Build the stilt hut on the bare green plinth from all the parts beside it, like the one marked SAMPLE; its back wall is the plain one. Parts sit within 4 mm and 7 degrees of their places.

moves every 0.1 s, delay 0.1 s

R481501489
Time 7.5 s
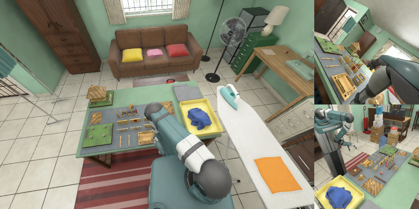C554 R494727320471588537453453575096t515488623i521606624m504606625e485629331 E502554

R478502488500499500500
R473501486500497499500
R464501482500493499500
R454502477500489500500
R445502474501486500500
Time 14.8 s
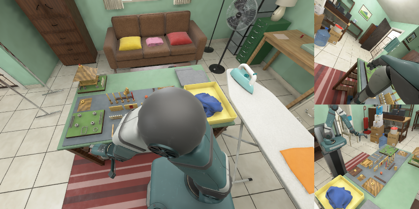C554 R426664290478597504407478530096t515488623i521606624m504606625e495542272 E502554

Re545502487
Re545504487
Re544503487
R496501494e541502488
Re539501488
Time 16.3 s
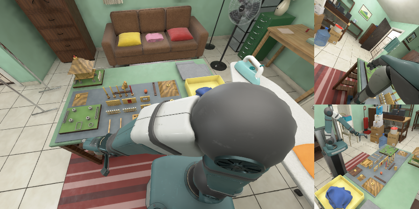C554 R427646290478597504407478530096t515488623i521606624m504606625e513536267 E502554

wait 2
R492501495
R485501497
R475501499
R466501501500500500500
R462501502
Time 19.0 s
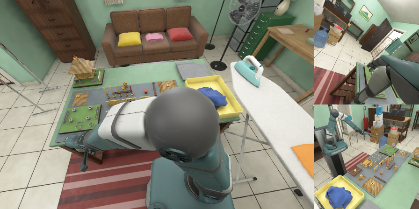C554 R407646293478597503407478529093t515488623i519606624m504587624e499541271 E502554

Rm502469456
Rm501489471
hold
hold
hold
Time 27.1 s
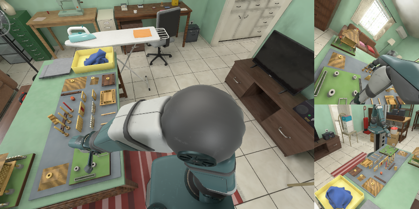C554 R416646292478598503407478529072t515488623i515605624m506543574e514539269 E502554

B481500496
B486500496
B490500496
hold
hold
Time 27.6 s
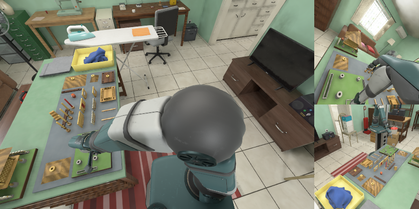C554 R415645292478598503407478529072t515488623i515605624m506543574e514539269 E502554

hold
hold
hold
hold
hold
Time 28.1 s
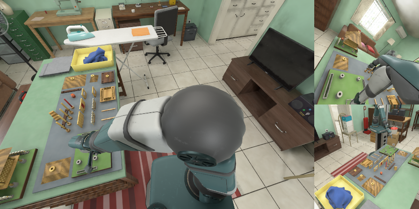C554 R415645292478598503407478529072t515488623i515605624m506543574e514539269 E502554

E503500
E518500
E545500
E578500
E611501
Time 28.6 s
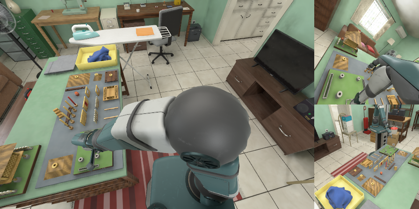C554 R419645296479598505409478535072t515488623i515605624m506543574e516539268 E505554

E636501
E651501
E654501
E645501
E624501
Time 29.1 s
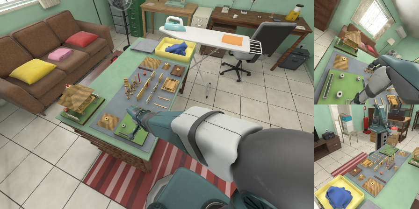C554 R477645333486598517450478584072t515488623i515605624m506543574e535539251 E544554

E593500
E556500
hold
hold
hold
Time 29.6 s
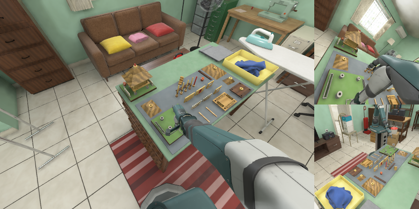C554 R525645333495598521494478597072t515488623i515605624m506543574e539538233 E571554

hold
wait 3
R503503503500500499500t500508502i500486502
R506504506501499497500t500511502i500483502
R510507511502498495500t500514501i500485501
R514510516502497493500t500511500i500489500
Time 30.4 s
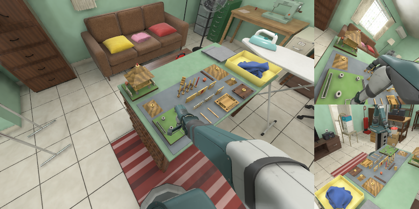C554 R527646333497598522494478597059t515494625i515594626m506543574e540539234 E572554

R519514521503495490500t500509500i500489500
R522516525504494488500t500510500i500489500
R525517528504494487500t500510500i500489500
R526518528504494487500t500509500i500488500
R526518528504494486500t500509500i500494500
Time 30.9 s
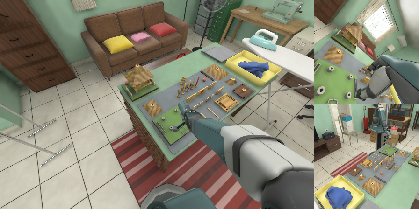C554 R537652344512595527481475595034t515511625i515576626m506543574e541544244 E572554

R526518528503494486500t500509500i500494500
R526517528503494486500t500510500i500496500
R525517527503494486500t500503499i500494499
R525517526503494486500t501513497i502484496m500500498
R525518526503494486500t500505499i500496499m500501500
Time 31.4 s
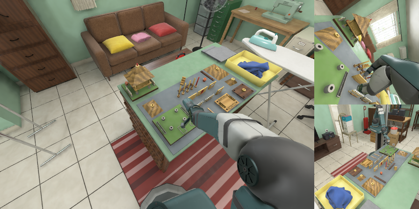C554 R551661359531588534465477591016t515524625i515566626m506543574e545554258 E572554

R524518527503494486500t500512497i501491497m500500498
R524518527503494486500t499498501i498508502m500500501
R525517526502494485500
R524517526502494485500i499508502
R524517526502495486500
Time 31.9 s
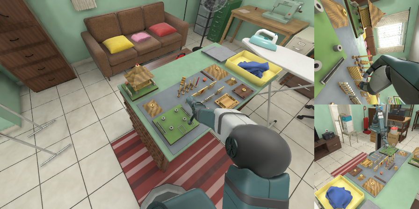C554 R565669374550575543449486585009t515529624i515564625m506544574e550569271 E572554

R523518525502495487500
R520519522501495488500
R516521517501496490500
R510524511501498493500
R505525506501499496500
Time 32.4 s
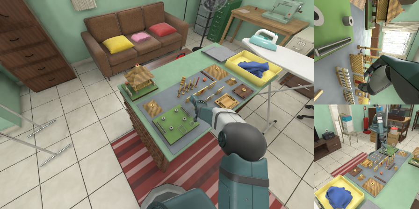C554 R575677385560564548441495581011t515528624i515565625m506544574e554581277 E572554

R502520503
R500513501
R500507500
R499503500500500500500
hold
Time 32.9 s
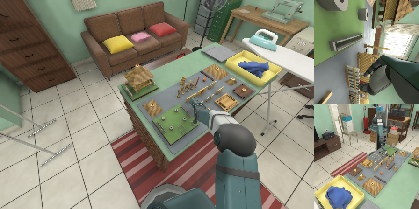C554 R577686387562561549440497580011t515528624i515565625m506544574e554588280 E572554

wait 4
R502501499
R504501499
R504501499
R502502499500500500500
hold
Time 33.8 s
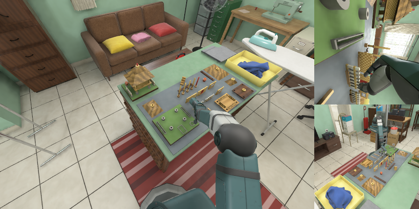C554 R578686387562561549440497580011t515528624i515565625m506544574e555588280 E572554

R500501500
hold
R500503501
R501506501
R501511500
R501514500
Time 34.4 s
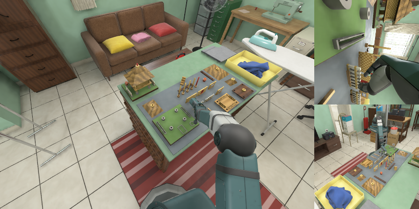C554 R578687387562561549440497580011t515528624i515565625m506544574e555589280 E572554

R501514500
R501511500
R500507500
hold
hold
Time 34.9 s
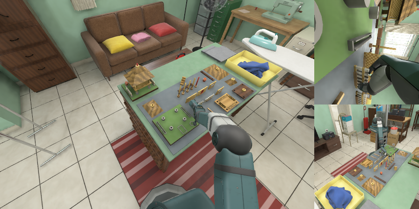C554 R578692386562561549440497580011t515528624i515565625m506544574e555593281 E572554

Rt500505500i500495500
hold
Rt500505500i500495500
Rt500504500i500495500
Rt500504500i500495500
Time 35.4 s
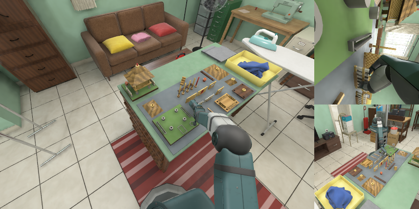C554 R578692387562561549440497580004t515533624i516560626m506544574e555593281 E572554

Rt500504500i501495500
Rt500504500i501494500
Rt500504500i501494500
Rt500502499i500497498
Rt501506498i501494497m500500498
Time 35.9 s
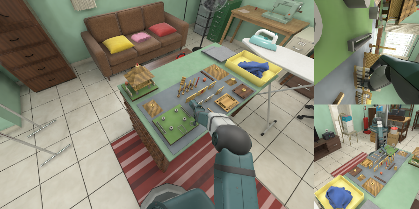C554 R578692387562561549440497580000t515536625i516554626m506544574e555593281 E572554

Rt501510496i501491496m500500497
Rt501510496i502490496m500500497
Rt501510497m500500497
Rm500500497
Rm500500497
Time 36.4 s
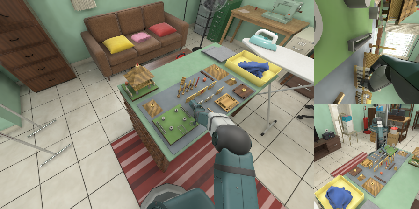C554 R578692387562561549440497580000t515538624i517554625m506544570e555593281 E572554

Rm500500497
hold
R500500500m500500497
R500495500
R499488500m500500497
R495479498
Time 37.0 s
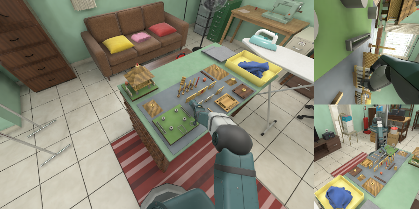C554 R578690386562561549440497580000t515538624i517554625m506544565e555592281 E572554

R487474494500498500500
R474476489500496500500m500501499
R462483484500494500500
R454487481500493500500
R451488479500492500500
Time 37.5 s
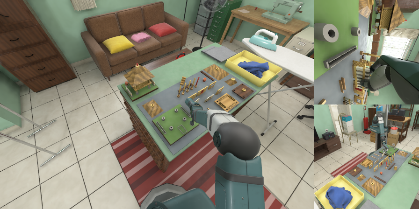C554 R565679381559561553435497576000t515538624i517554625m506545563e551580277 E572554

R450489479500492500500
R449489478500492500500
R448489479499491500500
R449489479499491500500
R453490481500492500500
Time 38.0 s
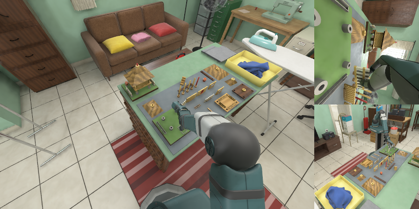C554 R539673371551561561425497566000t515538624i517554625m506545563e540569271 E572554

R460492484500493501500
R471495489500495501500
R482497493500497500500
R491499497
hold
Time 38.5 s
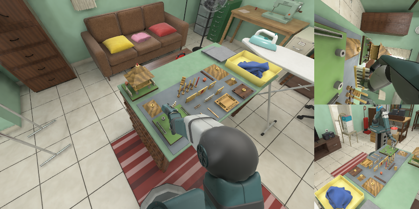C554 R524669364545561566419497558000t515538624i517554625m506545563e533564266 E572554

Rt502510497
hold
R500501500500500500500 B501500501
B506500501
B516500500
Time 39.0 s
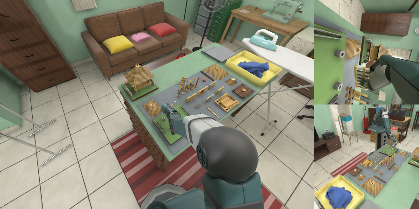C554 R524669364545561566419497558000t515538624i517554625m506545563e533563266 E572554

B527500500
B538500500
B547500501
B555500501
B562500501
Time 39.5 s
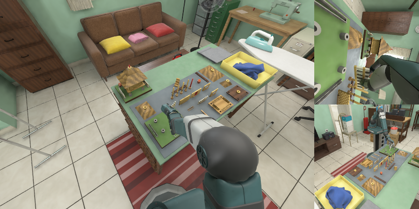C554 R524669364545561566419497558000t516538624i517554625m506545563e530563265 E572554

B567500501
B570500501
B571500501
B571500501
B568500501
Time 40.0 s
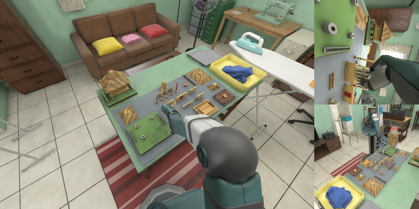C554 R523669364545561566419497558000t515538624i517554625m506545563e529563264 E572554

B564500501
B558500501
B549500501
B540500501
B530500501
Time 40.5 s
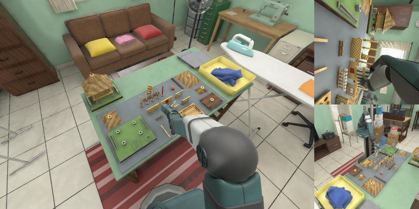C554 R523669364544561566419497558000t515538624i517554625m506545563e530563265 E571554

B520500500
B509500500
B505500505
B509500514
B517501525
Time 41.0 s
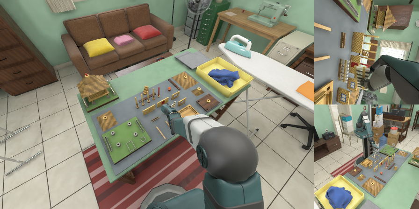C554 R524669364545561566419497558000t515538624i517554625m506545563e533563266 E572554

R501502500 B525501536
B532501546
R499501500 B539502554
B545503563
R500501500 B549503570
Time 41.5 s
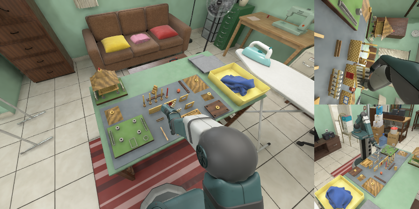C554 R523669364544561566419497558000t515538624i517554625m506545563e532563265 E572554

R499501500 B553504574
B556504579
B559505582
R500501500500500500500 B560505584
B560505583
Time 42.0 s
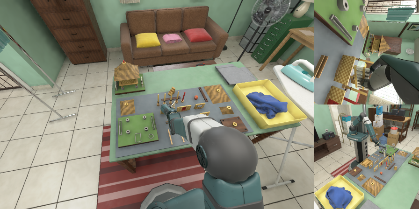C554 R523669364544561566419497558000t515538624i517554625m506545563e531563265 E572554

Rt503510496i501491497 B559505582
B557505580
B554504576
B550504570
B545503563
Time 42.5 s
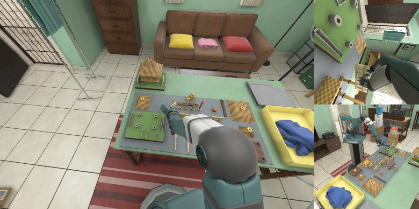C554 R523669364544561566419497558000t517539623i516554626m506545563e531563265 E572554

Rt501509497 B541503556
R500501500 B534502547
R501501500 B528502538
B520501527
Rt500509497 B513501518
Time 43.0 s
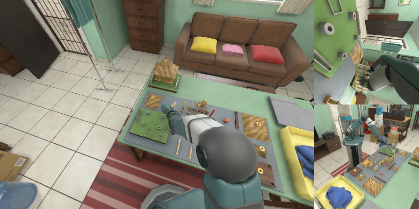C554 R523669364544561566419497558000t517539623i516554626m506545563e532563265 E572554

R501501500
hold
hold
hold
hold
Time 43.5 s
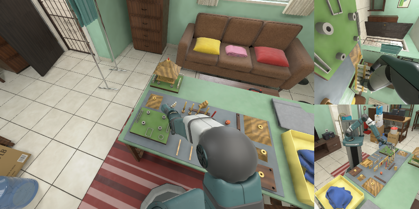C554 R523669364545561566419497558000t516538623i516554626m506545563e532563266 E572554

hold
hold
hold
hold
R498501495
R495501489500499500500t500508498i502489496
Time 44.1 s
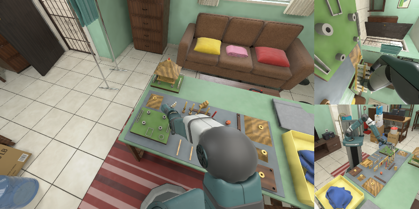C554 R523669364545561566419497558000t516538623i516554626m506545563e532563266 E572554

R489501478500497500500
R485501470500496500500
R483501465500496500500
R484501466500496500500
R487501474500496500500
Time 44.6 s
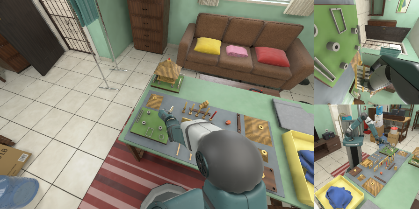C554 R518669353541561568416497554000t516538624i517554625m506545563e530559261 E572554

R492501484
R496502492
hold
hold
hold
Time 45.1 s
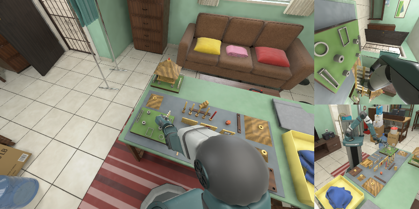C554 R514669345539561569414497551000t516538624i517554625m506545563e528557259 E572554

hold
hold
R501500500
hold
hold
Rt500510497
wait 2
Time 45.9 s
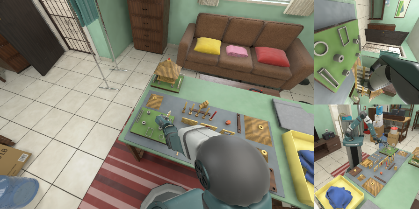C554 R514669345539561569414497551000t515538624i517554625m506545563e528557258 E572554

R496501503500499500500
R491501508
R483502515500497500500
R476502521500496500500
R471501525500496500500
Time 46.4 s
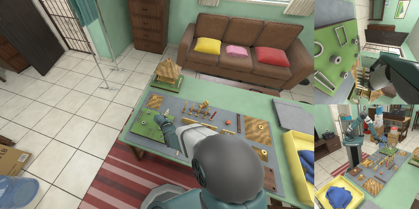C554 R510669348538561570413497550000t515538624i517554625m506545563e527558260 E572554

R471500524500496500500
R477500518500497500500
R484501511
hold
hold
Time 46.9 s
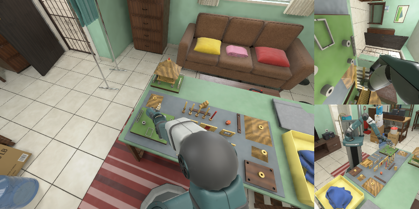C554 R499669359534561572411497545000t515538624i517554625m506545563e523563263 E572554

hold
hold
R499501500500500500500 B501500501
B504500511
B510500526
B515500536
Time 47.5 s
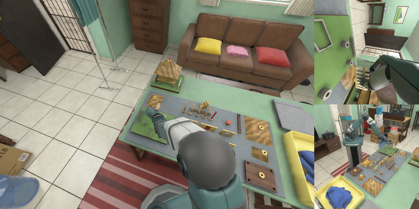C554 R498669359534561572411497545000t515538624i517554625m506545563e522563263 E571554

R500501500 B514500530
B508500514
R500501500
hold
hold
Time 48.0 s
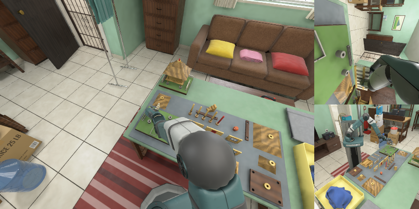C554 R498669359534561572411497545000t515538624i517554625m506545563e522563263 E571554

hold
B498500500
Rt502510497i501490497 B493500499
B488500500
B489500504
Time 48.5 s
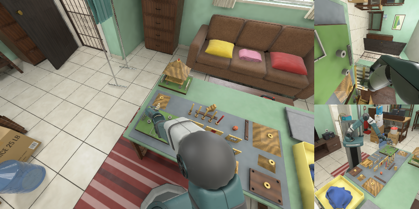C554 R497669359534561572411497545000t515538624i516554626m506545563e521563263 E571554

hold
hold
hold
hold
hold
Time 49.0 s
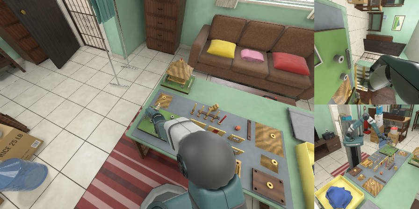C554 R498669359534561572411497545000t515538624i516554626m506545563e522563263 E571554

hold
hold
hold
hold
R496504502500500501500
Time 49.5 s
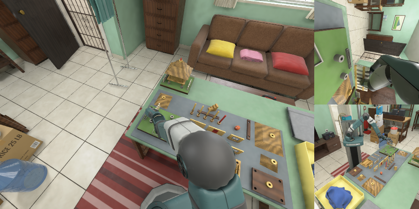C554 R498669359534561572411497545000t515538624i516554626m506545563e522563263 E572554

R489509505501499502500
R479517509502498503500
R471523512502497504500
R470524513502498504500
R473522511502498504500
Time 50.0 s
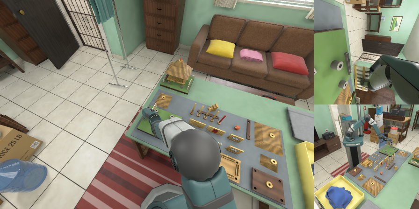C554 R489676364529561574410492542000t515538624i516554626m506545563e517573269 E572554

R482517506
R492514502
R497509500
hold
R499502499
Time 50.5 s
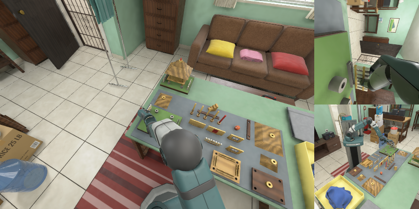C554 R483683366526561575409489541000t515538624i516554626m506545563e514579271 E572554

R499501499500500500500
hold
hold
hold
B507500500
B516500500
